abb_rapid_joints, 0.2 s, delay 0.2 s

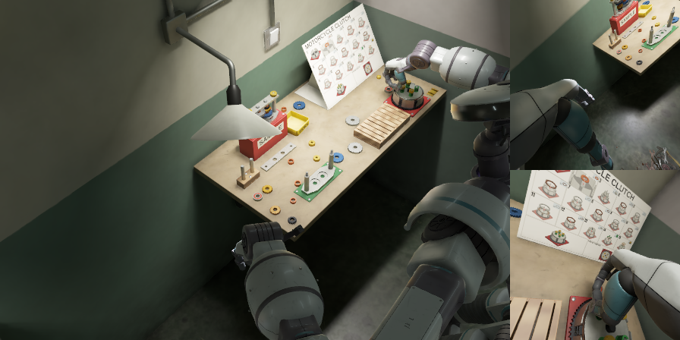R joints 41 67 -18 90 48 -59 35, 712 -649 71, 0 0 -100, 92 -38 0, 0, tips 24 48 132, 29 64 134, 9 55 84. L joints 69 105 -53 134 84 -58 26, 443 450 234, -25 4 -97, -95 17 25, 119, tips 22 14 152, 30 -130 154, 6 -130 154. Torso joints 477. Base. Camera -94 939 1428, 50 -47 -73, -73 -68 -6
T_ROB_R: MoveAbsJ [41.0,66.6,-18.4,89.9,47.6,-58.9,35.0], vmax, fine, tool0;
T_ROB_R: g_MoveTo 0.0;
T_ROB_R: Set_thumb [24.0,47.6,132.1];
T_ROB_R: Set_index [28.8,64.2,134.0];
T_ROB_R: Set_middle [9.0,54.7,83.8];
T_ROB_L: MoveAbsJ [69.2,105.3,-53.0,134.2,83.7,-57.7,25.6], vmax, fine, tool0;
T_ROB_L: g_MoveTo 119.0;
T_ROB_L: Set_thumb [21.5,13.6,151.9];
T_ROB_L: Set_index [29.9,-129.7,153.6];
T_ROB_L: Set_middle [5.8,-130.2,154.5];
Set_torso [476.8];
Set_base [0.0,0.0,0.0];

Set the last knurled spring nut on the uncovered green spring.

T_ROB_R: MoveAbsJ [43.6,65.5,-18.7,88.1,45.8,-61.6,37.0], vmax, fine, tool0;
T_ROB_R: g_MoveTo 13.3;
T_ROB_R: Set_thumb [24.0,31.8,133.6];
T_ROB_R: Set_index [27.9,84.1,135.4];
T_ROB_R: Set_middle [8.5,54.9,91.1];
T_ROB_L: MoveAbsJ [69.2,105.1,-53.0,134.1,83.7,-57.8,25.6], vmax, fine, tool0;
Set_base [0.0,-0.1,0.0];
